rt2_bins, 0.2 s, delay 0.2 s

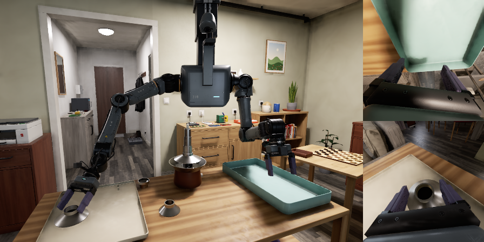R 620 -601 46, 82 -22 -53, -26 -97 0, 79. L 509 275 123, 31 6 -95, -2 100 5, 94. Base. Camera 1298 -196 473, -99 3 -14, 3 100 0

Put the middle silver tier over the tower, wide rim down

0 128 128 128 128 128 128 149 128 128 128 128 128 128 0 128 128 128
